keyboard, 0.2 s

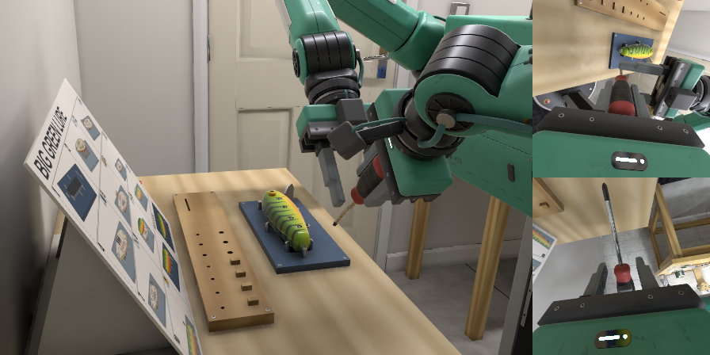R 124 237 604, 19 70 -68, 97 -1 26, 48. L 132 214 578, -18 71 69, -18 -71 68, 29. Base. Camera 387, 1 34 94, 100 -3 0

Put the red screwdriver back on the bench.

L> x10
